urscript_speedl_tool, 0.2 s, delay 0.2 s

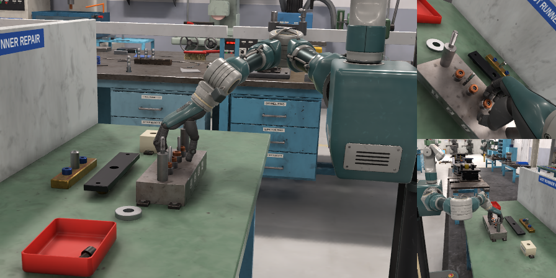R -67 385 1369, -1 100 1, -100 -1 -9, 39, tips 15 19 124, 21 73 125, 4 73 125, -12 74 122, -28 76 109. Base. Camera 450, 1 24 97, 100 -2 0

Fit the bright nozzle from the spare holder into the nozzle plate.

speedl(in_tool([-0.006, 0.024, -0.111, 0.00, 0.00, 0.00]), a=5)
rq_move(133)
set_thumb([-0.002, -0.036, 0.000])
set_index([0.000, 0.035, 0.000])
set_middle([0.000, 0.035, 0.000])
set_ring([0.000, 0.038, 0.000])
set_little([0.000, 0.034, 0.000])
set_base([0.000, 0.000, 0.00])
